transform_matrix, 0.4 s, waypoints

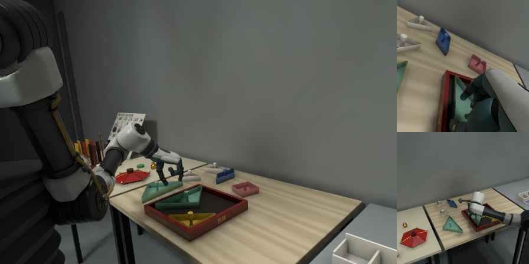R 496 -346 90, 11 -5 -99, 35 -93 9, 22, tips 15 21 124, 15 73 125, 6 43 74, -10 41 65, -22 39 59. Base. Camera -392 -458 408, 99 1 -17, -1 -100 -9
matrix: 0.931 0.348 0.115 0.496 0.355 -0.933 -0.052 -0.346 0.089 0.089 -0.992 0.090; gripper: 0.022; thumb: 0.015 0.021 0.124; index: 0.015 0.073 0.125; middle: 0.006 0.043 0.074; ring: -0.010 0.041 0.065; little: -0.022 0.039 0.059
base: 0.000 0.000 0.000

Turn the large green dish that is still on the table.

matrix: 0.914 0.343 0.217 0.617 0.370 -0.924 -0.099 -0.262 0.167 0.171 -0.971 0.077; little: -0.021 0.039 0.059
